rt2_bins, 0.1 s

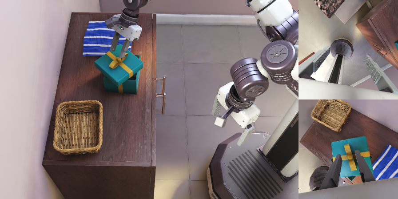R 529 -558 983, 48 13 -87, 27 -96 0, 38. L 443 -43 1131, 0 0 -100, 0 -100 0, 104. Camera 883 216 1975, -30 -45 -84, -84 54 1

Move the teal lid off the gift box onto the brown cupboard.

0 128 128 126 128 128 128 162 128 128 128 128 128 128 0
